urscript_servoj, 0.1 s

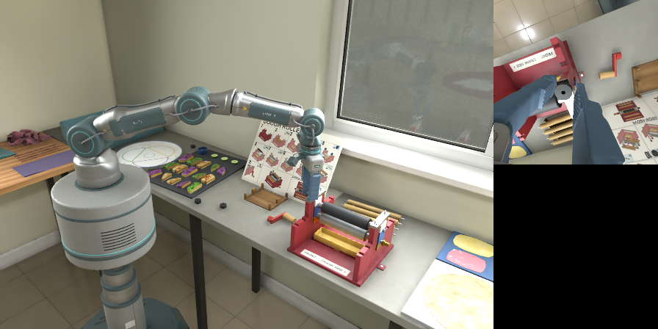R joints 131 65 36 0 78 -23, -476 -575 189, 0 0 -100, 95 -31 0, 34. Torso joints 215. Base. Camera -1338 200 838, 77 -47 -43, -53 -85 0
servoj([2.2937, 1.1413, 0.6242, 0.0011, 1.3685, -0.4056])
rq_move(159)
set_torso([0.215])
set_base([0.000, 0.000, 0.0000])

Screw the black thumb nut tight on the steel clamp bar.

servoj([2.3008, 1.1077, 0.6912, 0.0030, 1.3375, -0.9018])
set_base([0.000, 0.000, -0.0001])
